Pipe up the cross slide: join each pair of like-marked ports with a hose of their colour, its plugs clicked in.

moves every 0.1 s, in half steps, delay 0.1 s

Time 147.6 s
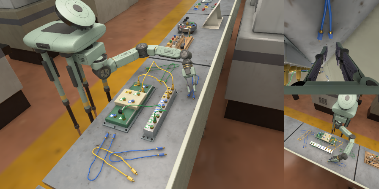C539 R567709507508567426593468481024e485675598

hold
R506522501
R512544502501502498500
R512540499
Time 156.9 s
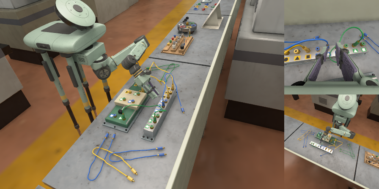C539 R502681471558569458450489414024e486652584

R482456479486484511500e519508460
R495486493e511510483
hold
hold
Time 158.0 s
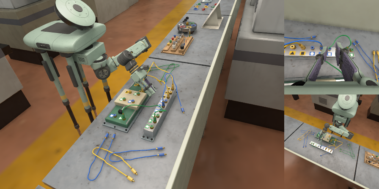C539 R500675468558569457457482412024e489653579

R489428508
R486416509
R490432506
R495460504
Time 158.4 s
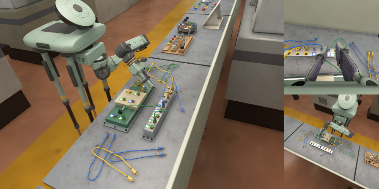C539 R498662470558569457457482412024e487648578

R499486502
hold
hold
hold
B499497500
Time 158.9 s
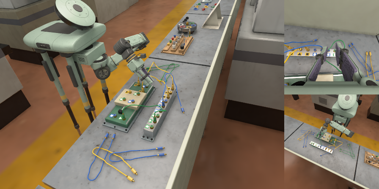C539 R498658470558569457457482412024e486646578

B498493500
B497488500
B496484500
B494479500
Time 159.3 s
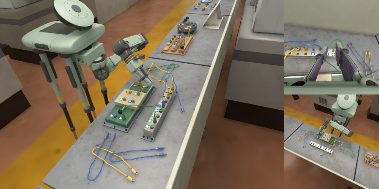C539 R495658466558569457457482412024e483646574

B493476499
R498500499 B492472499
B492468500
B491465500
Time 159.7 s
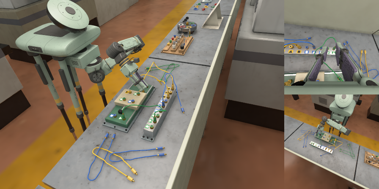C539 R488658458558569457457482412024e477646568

B490461499
B489460499
B488457500
B488457500
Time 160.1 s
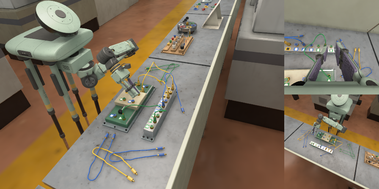C539 R475659443558569457457482412024e464646551

B488456499
B489456499
B489456499
B489457500
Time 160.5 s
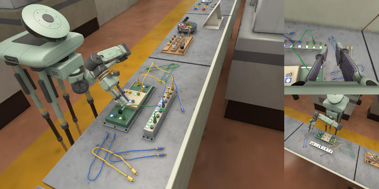C539 R462659427558569457456482412024e451646535

B489460500
B489460500
B490462499
B491465499
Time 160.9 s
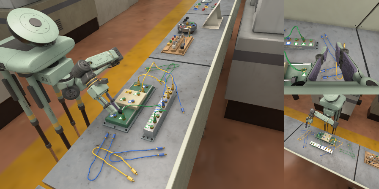C539 R452658416558569457456482412024e443646525

B492469499
B492473500
B493476500
B495481500
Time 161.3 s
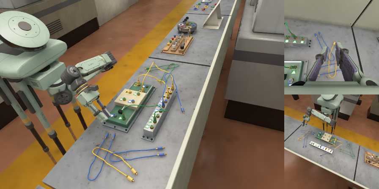C539 R442658404558569457456482412024e432645512

B496486500
B497490500
B499494500
hold
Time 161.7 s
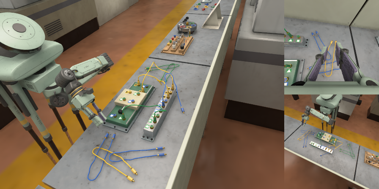C539 R439658400558569457456482412024e429645509

hold
hold
hold
hold
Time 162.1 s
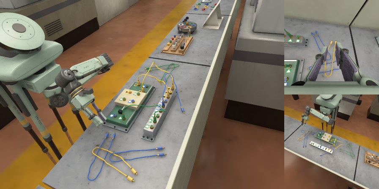C539 R439658400558569457456482412024e429646508

hold
R505480512499498502500
R514462525498496504500
R540462541492488511500
R565476552486478518500
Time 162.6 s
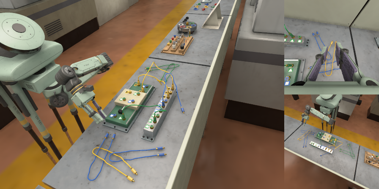C539 R441655403557570457458480412024e428645510

R583490557484474521500
R587494559484472523500
R589498558484472523500
R589498558484470521500
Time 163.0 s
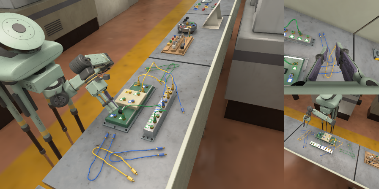C539 R459651416553574459481464409024e427652519

R589500558485470519500e501522516
R588498557485470519500e503522511
R588500557485470519500
R588502557485470519500
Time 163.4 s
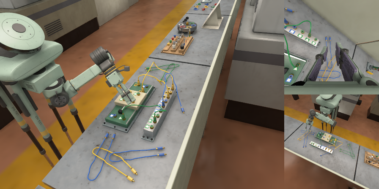C539 R476651427550578461504454412024e427655521

R589504558485468519500
R590504556485468519500
R587506554488470519500
R588506557488468519500
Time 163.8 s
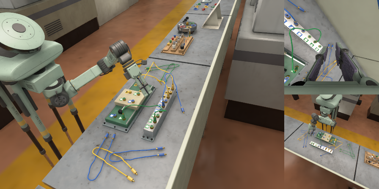C539 R497652440545582464534447422024e428656520

R589506558488468519500
R590506556488466519500
R588510552489468517500
R589518555489466517500
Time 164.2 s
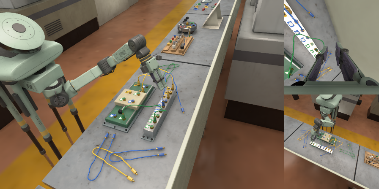C539 R516653453541585467559448438024e431654512

R581534551491466518500
R574552543492466516500
R559572533492466516500
R547588527492464516500
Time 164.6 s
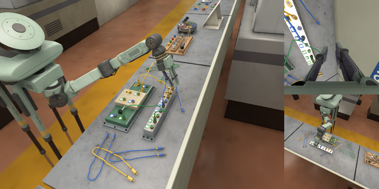C539 R533662463536588469578453459024e434653498

R535596516492466516500
R528598512493466514500
R522600509493466514500
R517600511493466517500
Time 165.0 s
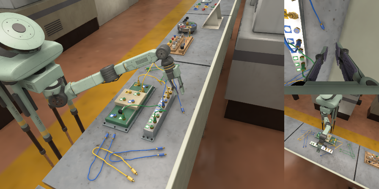C539 R540683467533591473591462484024e438662497

R513594509494468515500
R511584506494472512500
R509570509495480509500
R507550508498490504500
